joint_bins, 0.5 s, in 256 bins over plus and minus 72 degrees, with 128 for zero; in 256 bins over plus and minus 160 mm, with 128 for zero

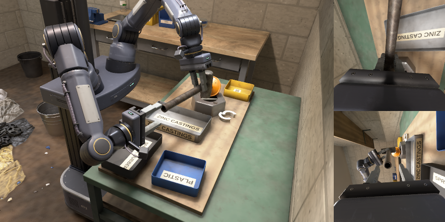R joints 34 48 -11 70 67 105 -42, 522 -340 1055, 26 96 -2, -1 -1 -100, 56. L joints -30 53 11 65 -38 58 -54, 583 -106 1058, 35 -11 -93, -89 25 -37, 24. Torso joints 550. Base. Camera 812 -927 1501, -34 77 -55, 90 43 4

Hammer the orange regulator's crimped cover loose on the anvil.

123 125 130 138 129 120 122 129 128 128 128 128 128 128 128 0 128 128 128 128
